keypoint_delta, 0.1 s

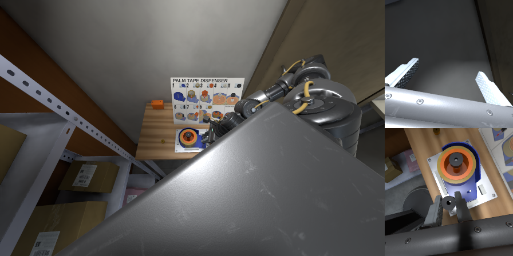R 61 618 293, -49 87 9, 19 0 98, 23. L -4 -269 394, 46 2 89, 71 60 -38, 110. Base. Head -36 60. Camera 749, 0 87 50, 100 0 0

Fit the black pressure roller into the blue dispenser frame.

R499502499505500523496500478 L500500500 B500500500
